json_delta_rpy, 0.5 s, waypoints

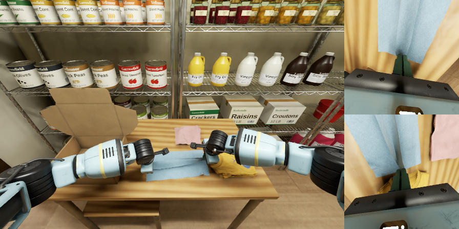R 547 -175 856, 33 3 -94, 94 9 33, 2. L 503 113 852, 33 3 -94, -94 -8 -33, 2. Base. Head 0 36. Camera 111 0 1451, 81 0 -59, 0 -100 0

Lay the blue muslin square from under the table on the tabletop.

{"right": {"position": {"x": -33.9, "y": -1.0, "z": -28.7}, "rotation": {"roll": -0.6, "pitch": 5.3, "yaw": -0.1}}, "left": {"position": {"x": -22.1, "y": -0.7, "z": -28.9}, "rotation": {"roll": -0.5, "pitch": 5.0, "yaw": 0.0}, "grip": 0.03}, "base": {"forward": -0.1, "left": 0.0, "turn_left": 0.0}}
